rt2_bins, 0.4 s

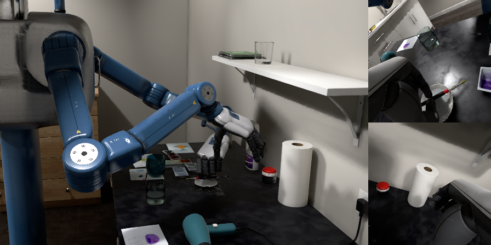R 661 -395 217, 11 24 -96, 97 -22 6, 114, tips 21 -1 177, 30 134 178, 5 133 178, -18 134 173, -39 134 152. L 621 -169 32, -1 0 -100, 70 71 0, 0, tips 26 -53 155, 26 -77 157, 9 -64 89, -15 -61 79, -31 -59 72. Camera 182 -1675 663, 21 95 -24, 98 -22 2

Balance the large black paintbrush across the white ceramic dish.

0 128 128 128 128 128 128 42 128 128 128 128 128 128 128 128 128 128 128 128 128 128 128 126 128 119 128 128 128 255 128 128 128 128 128 128 128 128 128 128 128 128 128 128 128
